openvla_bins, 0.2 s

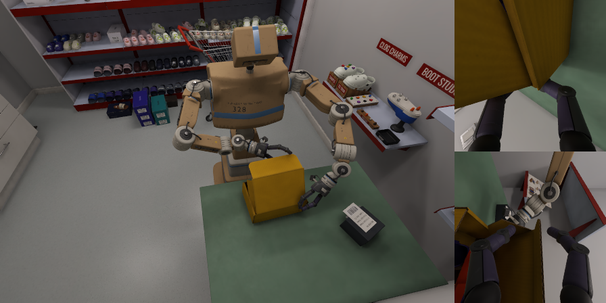R 272 28 936, 92 29 -25, -2 -62 -79, 55, tips 0 -34 146, 0 37 146. L 342 253 929, -60 76 27, 77 44 46, 6, tips 0 12 146, 0 -11 147. Base. Camera 961, -2 -65 -76

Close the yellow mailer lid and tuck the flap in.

126 112 125 172 120 132 125 128 128 128 128 121 129 128 128 128 128 128 128 12 128 128 128 128 128 128 128 128 128
